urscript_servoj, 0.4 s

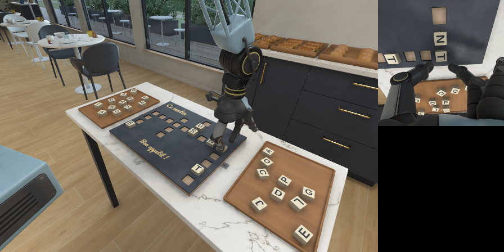R joints 29 40 -7 111 8 29 -15, 569 -353 66, 0 -1 -100, 89 -45 1, 35, tips 0 -30 176, 30 124 158, 0 28 178, -30 122 160. Torso joints 547. Camera 58 -404 485, 76 29 -58, 36 -93 1
servoj([0.5098, 0.6975, -0.1185, 1.9313, 0.1446, 0.5143, -0.2615])
rq_move(197)
set_thumb([0.000, -0.030, 0.176])
set_index([0.030, 0.124, 0.158])
set_middle([0.000, 0.028, 0.178])
set_ring([-0.030, 0.122, 0.160])
set_torso([0.547])

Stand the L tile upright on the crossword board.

servoj([0.5349, 0.7117, -0.2566, 1.8917, 0.2996, 0.5702, 0.0458])
set_index([0.030, 0.124, 0.157])
set_ring([-0.030, 0.125, 0.157])
